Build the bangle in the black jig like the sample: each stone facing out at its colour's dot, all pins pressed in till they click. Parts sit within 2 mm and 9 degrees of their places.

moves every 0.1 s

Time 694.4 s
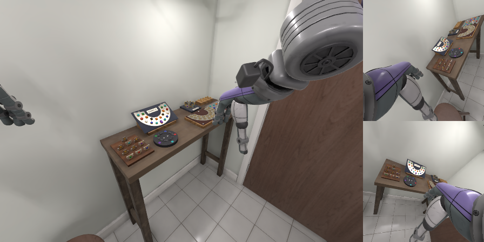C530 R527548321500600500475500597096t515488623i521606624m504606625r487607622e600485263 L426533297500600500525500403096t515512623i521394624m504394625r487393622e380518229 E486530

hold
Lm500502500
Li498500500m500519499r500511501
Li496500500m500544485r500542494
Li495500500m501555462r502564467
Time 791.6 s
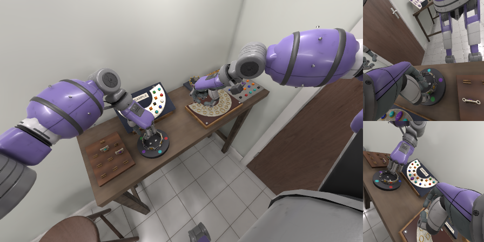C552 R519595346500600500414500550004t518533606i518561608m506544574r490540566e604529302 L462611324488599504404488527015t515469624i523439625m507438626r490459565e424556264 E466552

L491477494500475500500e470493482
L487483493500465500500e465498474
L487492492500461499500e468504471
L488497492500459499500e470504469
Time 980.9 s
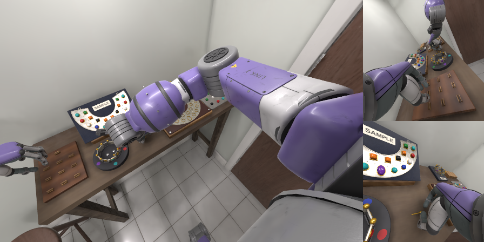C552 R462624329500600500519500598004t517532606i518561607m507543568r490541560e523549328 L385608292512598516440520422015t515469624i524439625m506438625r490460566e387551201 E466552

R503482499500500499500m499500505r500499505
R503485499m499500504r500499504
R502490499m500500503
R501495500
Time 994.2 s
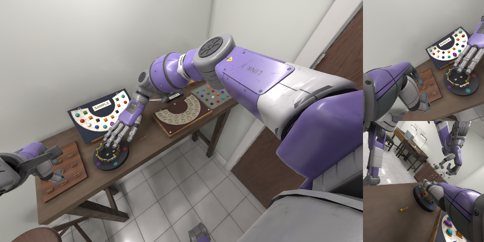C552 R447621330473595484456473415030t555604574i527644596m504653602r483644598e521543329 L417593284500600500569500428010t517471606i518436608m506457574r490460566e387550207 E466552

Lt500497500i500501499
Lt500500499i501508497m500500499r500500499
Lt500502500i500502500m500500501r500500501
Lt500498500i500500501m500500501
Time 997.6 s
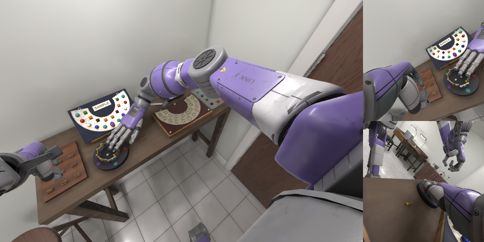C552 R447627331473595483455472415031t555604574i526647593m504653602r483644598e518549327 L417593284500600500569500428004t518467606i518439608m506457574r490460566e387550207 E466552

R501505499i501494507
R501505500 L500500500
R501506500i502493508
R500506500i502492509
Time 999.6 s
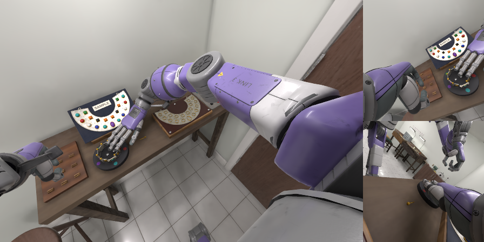C552 R447628331472594481456470416031t555604574i527647592m504653602r483644598e517552326 L417593284500600500569500428004t518467606i518439608m506457574r490460566e387550207 E466552

R501508504i502483518
R501507504i502481518
Ri502481519
R501508503i501481519
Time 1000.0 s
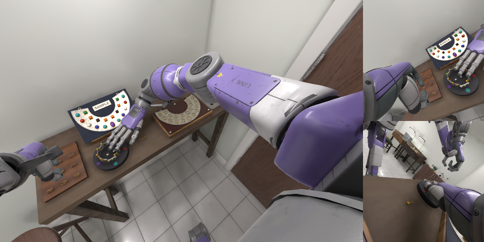C552 R446628331472594480456469416031t555604574i528646593m504653602r483644598e516552326 L417593284500600500569500428004t518467606i518439608m506457574r490460566e387550207 E466552

Ri501479519
R502508503i500478520
Ri500477521
Ri500477520
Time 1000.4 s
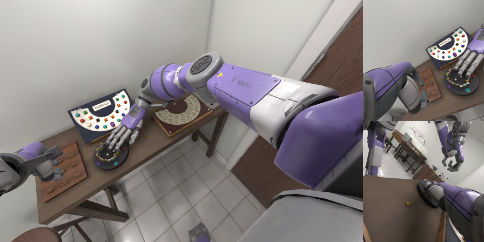C551 R446628331472594480456469416030t555604574i527645595m504653602r483644598e516552326 L417593284500600500569500428004t518467606i518439608m506457574r490460566e387550207 E466552

hold
R502509504i501477520
Ri503481514 Le498492502
Ri503482514 Le496481504
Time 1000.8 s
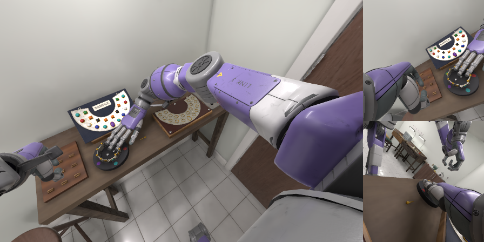C552 R446628331472594481455470416027t555604574i524639602m504653602r483644598e516552326 L417593284500600500569500428004t518467606i518439608m506457574r490460566e387549207 E466552

R503507503503499499500i504483513 L500500501e494473504
R503508503 Le495471505
Ri505484512 Le496471505
Ri505485512 Le498471507
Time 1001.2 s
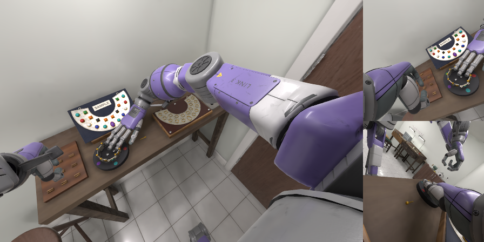C552 R446628331472594481455469416027t555604574i525639602m504653602r483644598e516552325 L417593284500600500569500428004t518467606i518439608m506457574r490460566e385538209 E466552

Le499470508
Ri506486511 Le500470508
Ri506487511 Le502470509
Ri506488510 Le503470509
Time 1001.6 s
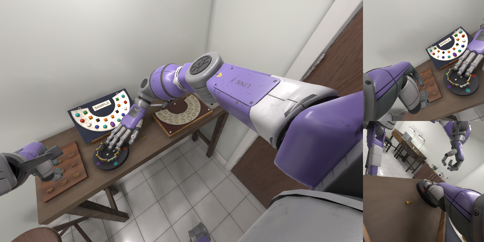C552 R446628331472594481455469416027t555604574i525640601m504653602r483644598e516552325 L417593284500600500569500428004t518467606i518439608m506457574r490460566e384525212 E466552

Ri506488510 Le504468510
Ri506488510 L501500501e506468513
Ri506489510 Le509468514
Ri507489509
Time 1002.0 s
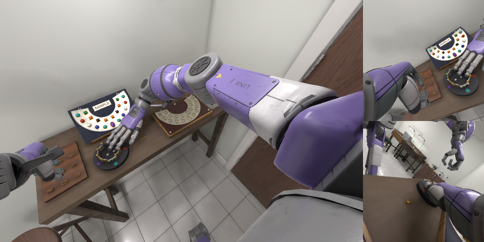C552 R446628331472594481455470416028t555604574i526641600m504653602r483644598e516552325 L418593284500600500569500428004t518467606i518439608m506457574r490460566e387513217 E466552

Ri506490509
Ri507489509
R503507501i507491508
hold
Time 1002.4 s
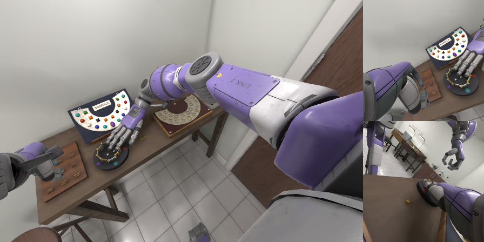C552 R446629331472594481455470416029t555604574i526642599m504653602r483644598e516552325 L418593284500600500569500428004t518467606i518439608m506457574r490460566e387511217 E466552

R504507501i507491508 L503501503500498500500
Ri507491508 L510503508500496500500e502508517
R504507501 L516505512500492500500e506511530
R503507501i507491508 L520506515500485500500e511511541
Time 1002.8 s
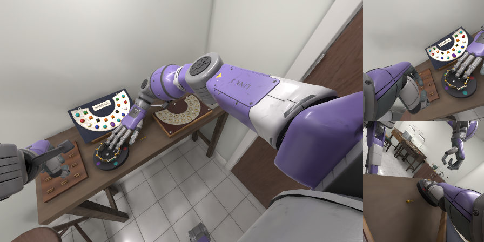C552 R446629331472594481454470416029t555604574i526643597m504653602r483644598e516552325 L421594286500600500573500432004t518467606i518439608m506457574r490460566e388513223 E466552

R503507501 L521505515500480500500e516509546
L520505514500477500500e519509545
R503507501i507490510 L518505513500476500500e520509541
L518506513500475500500e522509539
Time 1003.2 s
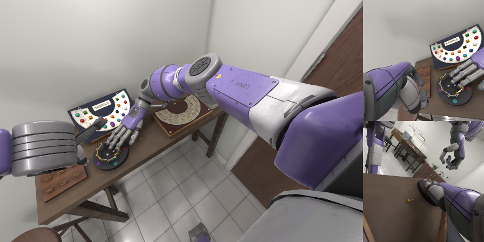C552 R446629331472594481455470416030t555604574i527644596m504653602r483644598e516552325 L429596292500600500590500457004t518467606i518439608m506457574r490460566e396517241 E466552

L517505513500475500500e526506537
R504507501 L516506513500476500500e526507533
L515509513500477500500
L515514513499477500500
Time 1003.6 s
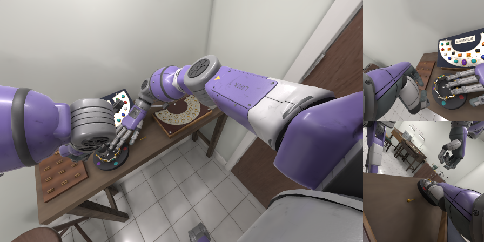C552 R446630332472594481454470416030t555604574i527645595m504653602r483644598e515553324 L435599297500600500600500491004t518467606i518439608m506457574r490460566e405521255 E466552

L512519513500480500500
Ri507488512 L509527513500485500500
R503508500 L504530511500491500500
L501524507
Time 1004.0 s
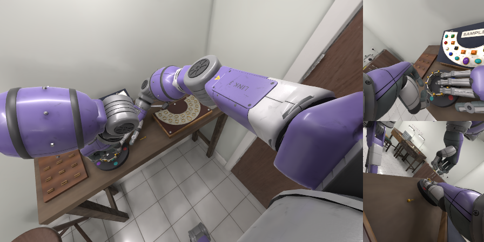C552 R446630332472594481454470416030t555604574i527645595m504653602r483645598e515553324 L439609302500600499599500514004t518467606i518439608m506457574r490460566e413531262 E466552

L500516504
R504507501
L500502501
hold
hold
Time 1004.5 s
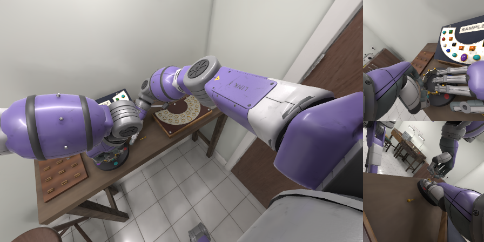C552 R446630332472594481455469416030t555604574i527645595m504653602r483645598e515553324 L439613303500600500599500514004t518467606i518439608m506457574r490460566e414533263 E466552

Ri507487513
hold
R503508501
Ri507487512
hold
L501502501
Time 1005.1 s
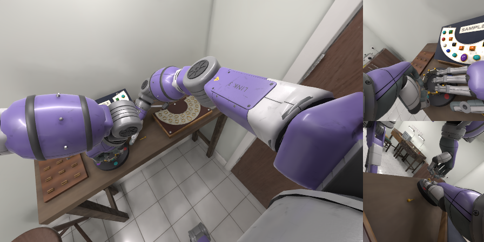C552 R446630332472594481455469416030t555604574i527644595m504653602r483645598e515554324 L439613303500600500599500514004t518467606i518439608m506457574r490460566e414533263 E466552

R504508501i506485513 L501506503500503500500
L502509503500505501500
Ri506485514 L501511502500505501500
L501509501500503500500
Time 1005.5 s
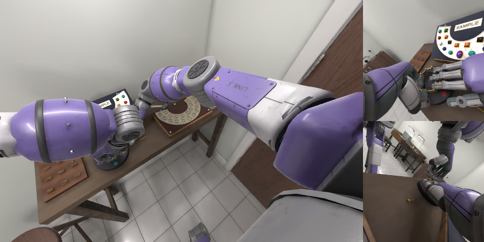C552 R446630331472594481455469416030t555604574i527644596m504653602r483645598e515554324 L440616304499600500600501508004t518467606i518439608m506457574r490460566e415535264 E466552

L500505501
Ri506485514 L500502501
hold
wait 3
L500501501500501500500
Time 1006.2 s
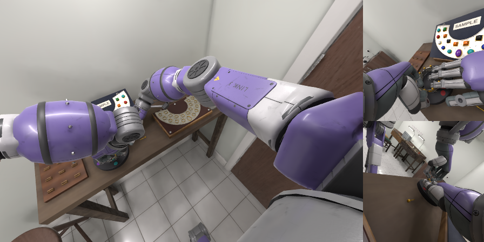C552 R446630331472594481455469416030t555604574i527644596m504653602r483645598e515554324 L440617304500600500600500508004t518467606i518439608m506457574r490460566e415536263 E466552

Ri507484514 L499503501
L499504501
Ri506484515 L500504501
L501503501
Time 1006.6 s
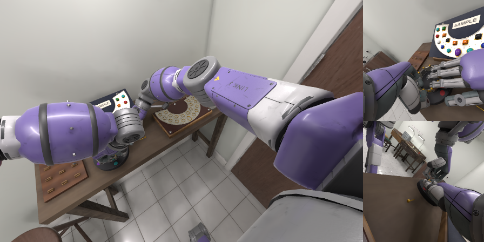C552 R446630331472594481455469416030t555604574i527644596m504653602r483645598e515554324 L440618304500600500600500507004t518467606i518439608m506457574r490460566e415537263 E466552

L500503500
L500502500
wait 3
Ri507484514
Lt500499500i500501500
Lt500495500i501505500
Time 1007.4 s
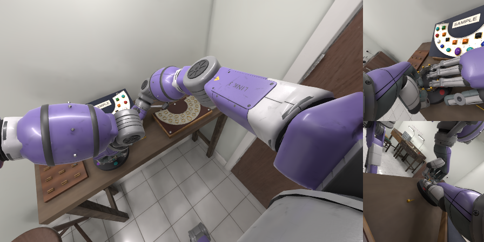C552 R446630331472594481455469416029t555604574i527643597m504653602r483645598e515554324 L440619304500600500600500507004t518467606i518439608m506457574r490460566e415537263 E466552

hold
Lt499500500i501505500
R504508502 Lt500503500i500505500
Li500505500
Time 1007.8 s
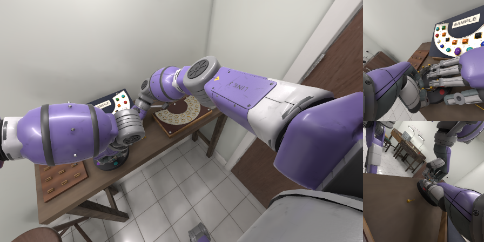C552 R446630331472594481454469416029t555604574i527643597m504653602r483645598e515554324 L440619304500600500600500507000t517466607i519445608m506457574r490460566e415537264 E466552

Lt500500499i500500499
R505508502 Lt500497498i500501498m500500499r500500499
Lt501494497i501503497m500500497r500500497
Ri507485513 Lt501494498i501505498
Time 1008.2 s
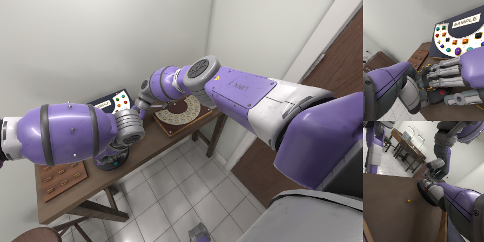C552 R446630331472594481454469416029t555604574i527643597m504653602r483645598e515553324 L440619304500600500600500507000t518465605i519446607m506457573r490460565e415537263 E466552

Ri507486513 Lt501494498i501505498m500500497r500500497
Lm500500497r500500497
Li501505498m500500497
Lm500500497r500500497
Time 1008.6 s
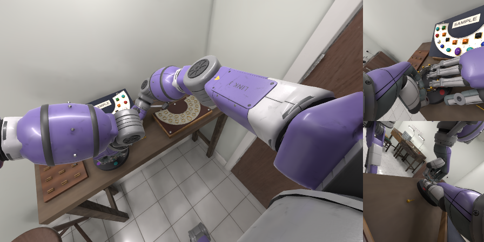C552 R446630331472594481454469416030t555604574i527644597m504653602r483645598e515553324 L440619304500600500600500507000t518464605i519447607m506457569r490460561e415537263 E466552

Ri506486513 Lm500500497r500500497
hold
Lt500494498m500500497r500499497
hold
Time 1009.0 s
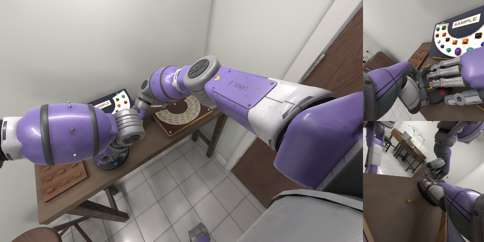C552 R446630331472594481454470416030t555604574i527644597m504653602r483645598e515553324 L440619304500600500600500507000t518464606i520447607m506457566r490459558e415537263 E466552

hold
L500501501i500506497m500499498r500499499
hold
hold
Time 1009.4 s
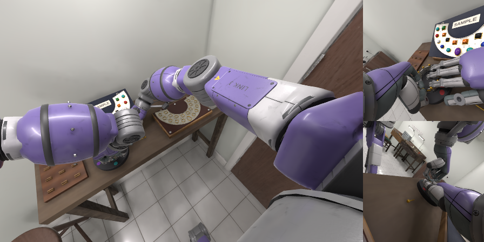C552 R446630331472594481454470416030t555604574i527644597m504653602r483645598e515553324 L440619304500600500600500507000t517464606i519447608m506456563r490458556e415537264 E466552

L500501501
Ri507486512
L500500501
Ri506486512 L500499501
hold
Ri506486513 L500499501
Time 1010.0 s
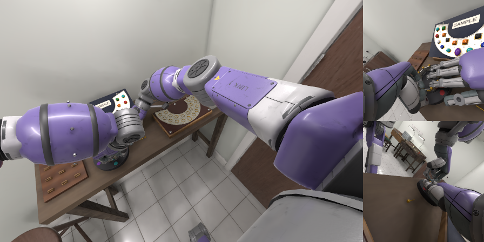C552 R446630331472594481454470416029t555604574i527643597m504653602r483645598e515553324 L440619304500600500600500507000t517464606i519447608m506456563r490458556e415537263 E466552

Ri506485513 L500498501
hold
Ri507485513 L500498501
L500497500
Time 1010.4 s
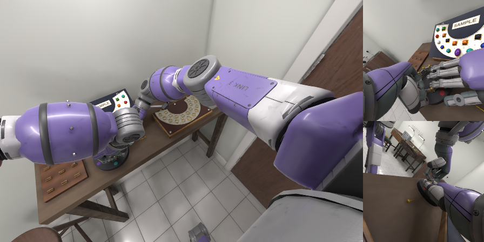C552 R446630331472594481454470416029t555604574i527643597m504653602r483645598e515553324 L440618304500600500600500507000t517464606i519447608m506456563r490458556e415537263 E466552

Ri507487512 Lt502493497i502507496m500499500r500499500
L500497500
L500497501
L500497501
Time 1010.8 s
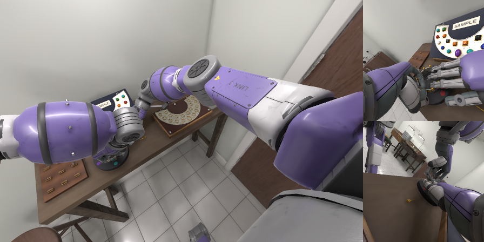C552 R446630331472594481454470416029t555604574i527643597m504653602r483645598e515553324 L440617304500600500600500507000t518464607i522448609m506455563r490457556e415536263 E466552

hold
hold
Lt501494497i499507494
Ri506486513r499500500 Lt500497499i499503498
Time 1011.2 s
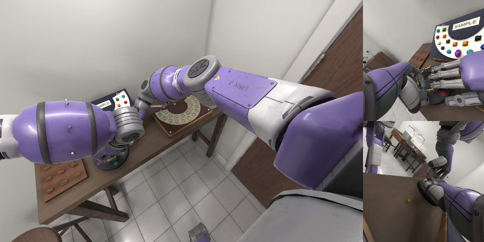C552 R446630331472594481454470416029t555604574i527643597m504653602r483645598e515553324 L440617304500600500600500507000t518464607i522448608m506455563r490457556e415536263 E466552

Lt500501500i500499500
Li500498501
Lt500502500i501497501
Lt500504500i500494500m500501502r500501501
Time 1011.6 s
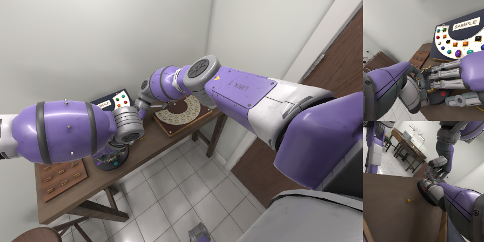C552 R446630331472594481454470416029t555604574i527643597m504653602r482645597e515553324 L440617304500600500600500507000t518465607i522446609m506455563r490457556e414536263 E466552

Lt500504500i499492500m500501505r500501505
Lt500501499i498494499m500500506r500501505
Li497497499m500500506r500501505
L501502500m500500506r500501505
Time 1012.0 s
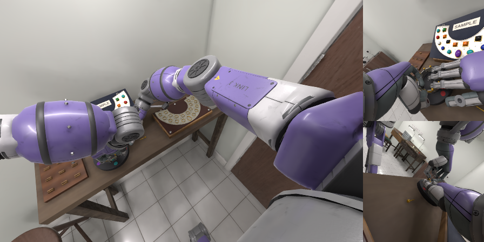C552 R446630331472594481454470416029t555604574i527643597m504653602r482645597e515553324 L440617304500600500600500507005t518467606i520439608m506455570r490459562e414536263 E466552

L501505500m500501505r500501504
L501506500i499500500r500501503
Ri507486514 L500505500
L500503501
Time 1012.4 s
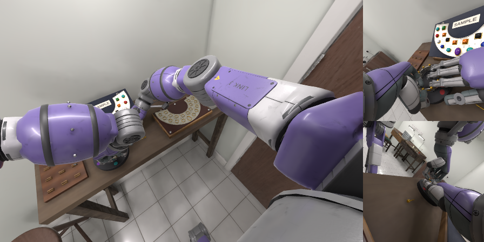C552 R446630331472594481454470416030t555604574i527644596m504653602r482645597e515553324 L440619304500600500600500507004t518467606i518439608m506456574r490460565e415537263 E466552

L500502501
Ri506483515
Ri506482516
Ri506483515
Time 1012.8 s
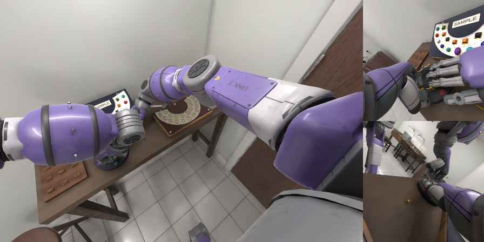C552 R446630331472594481455469416029t555604574i527643598m504653602r482645597e515553325 L440619304500600500600500507004t518467606i518439608m506456574r490460566e415537263 E466552

Ri507487512
Lt500499500i500502500
L500500500t500495500i500505500
Ri507487511
Ri507486512 L499500500t500498500i501505500
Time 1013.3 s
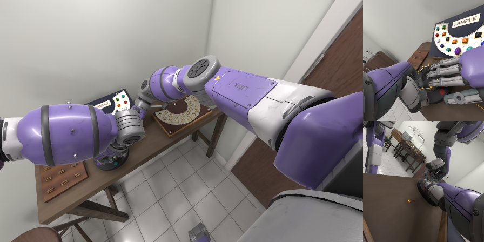C552 R446630331472594481454469416030t555604574i527644597m504653602r482645597e515553324 L440619304500600500600500507000t518464606i518443608m506456574r490460566e415537263 E466552

Ri507487512 Lt500503500i501505500
Ri507487512 Li501505500
Lt500497498i500503498
Lt501489494i501507494m500500497r500499498
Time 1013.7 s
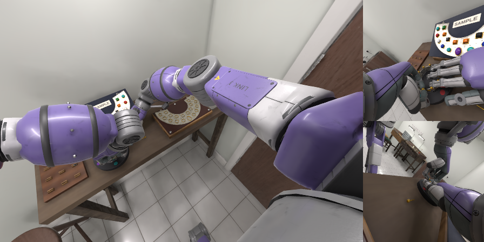C552 R446630331472594481454470416030t555604574i527644596m504653602r482645597e515553324 L439619304500600500600500507000t518467606i519447608m506456574r490460566e415537263 E466552

Lt501486493i502509493r500500497
Lt501493497i501504497m500500497
Lt501495498i501503498m500500497r500500497
Ri507486513 Lm500500497r500500497
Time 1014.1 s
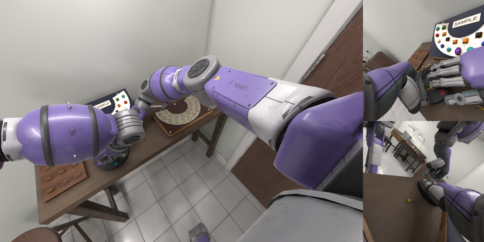C552 R446630331472594481454470416030t555604574i527644596m504653602r482645597e515553324 L440619304500600500600500507000t518464606i519447607m507456570r490460562e415537263 E466552

Lm500500497
Lt500493497i500506497m500500497r500500497
hold
Rr501500500 Li501506498m500500497r500499497
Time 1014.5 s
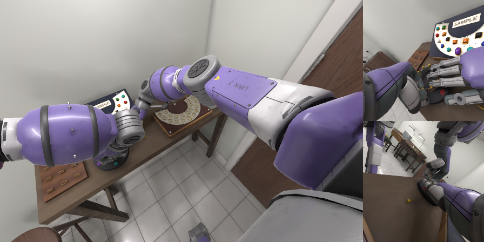C552 R446630331472594481454470416030t555604574i527644596m504653602r482645597e515553324 L440619304500600500600500507000t518464606i519447607m507456567r490459559e415537263 E466552

L500500500
hold
Rr499500500 Lm500499498r500499499
Ri507485513r499500500
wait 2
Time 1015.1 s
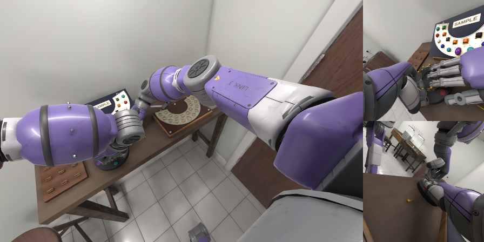C552 R446630331472594481454470416029t555604574i527643597m504653602r483645597e515553324 L440619304500600500600500507000t517464606i519447608m507455563r490458556e415537263 E466552

hold
Ri507486513 L500497500
L500494500
hold
L500498501i501506496r500499499
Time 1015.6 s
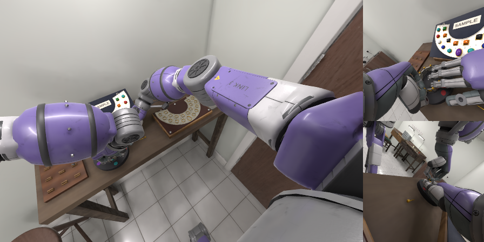C552 R446630331472594481454470416029t555604574i527643597m504653602r483645597e515553324 L439618304500600500600500507000t517463606i519447608m507455563r490458556e414537263 E466552

Lt502491495i502508494
Lt502490494i502509493
Lt501492496i501507495
Lt500497499i500503499
